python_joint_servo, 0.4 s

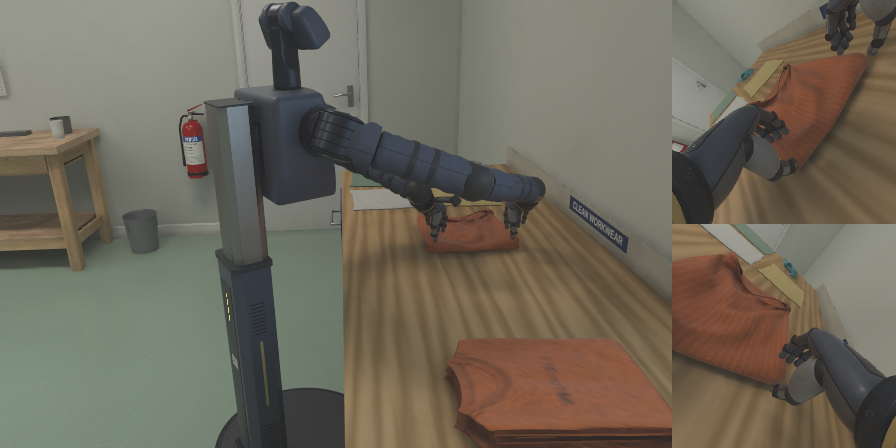R joints 65 32 -81 51 120 -41 -63, 686 -175 870, 11 17 -98, 54 82 20, 40, tips 15 19 124, 21 74 125, 4 74 125, -12 75 122, -28 77 109. L joints 59 -5 -95 83 18 -110 117, 491 -67 870, 16 11 -98, -83 -53 -19, 40, tips 15 -19 124, 21 -74 125, 4 -74 125, -12 -75 122, -27 -76 109. Torso joints 750. Base. Camera -522 -1322 1490, 44 83 -34, 88 -48 -4
right.servo_j([1.143, 0.554, -1.415, 0.891, 2.094, -0.711, -1.091])
right.gripper.move(0.040)
right.move_thumb(0.015, 0.019, 0.124)
right.move_index(0.021, 0.074, 0.125)
right.move_middle(0.004, 0.074, 0.125)
right.move_ring(-0.012, 0.075, 0.122)
right.move_little(-0.028, 0.077, 0.109)
left.servo_j([1.029, -0.084, -1.653, 1.441, 0.314, -1.920, 2.043])
left.gripper.move(0.040)
left.move_thumb(0.015, -0.019, 0.124)
left.move_index(0.021, -0.074, 0.125)
left.move_middle(0.004, -0.074, 0.125)
left.move_ring(-0.012, -0.075, 0.122)
left.move_little(-0.027, -0.076, 0.109)
torso.move(0.750)
base.move(0.000, 0.000, 0.000)

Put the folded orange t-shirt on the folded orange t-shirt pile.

right.servo_j([1.136, 0.550, -1.412, 0.884, 2.092, -0.708, -1.099])
right.gripper.move(0.046)
right.move_thumb(0.015, 0.016, 0.124)
right.move_index(0.021, 0.077, 0.125)
right.move_middle(0.004, 0.077, 0.125)
right.move_ring(-0.012, 0.078, 0.122)
right.move_little(-0.028, 0.080, 0.109)
left.servo_j([1.024, -0.084, -1.657, 1.432, 0.309, -1.910, 2.044])
left.gripper.move(0.046)
left.move_thumb(0.015, -0.016, 0.124)
left.move_index(0.021, -0.077, 0.125)
left.move_middle(0.004, -0.077, 0.125)
left.move_ring(-0.012, -0.078, 0.122)
left.move_little(-0.027, -0.079, 0.109)
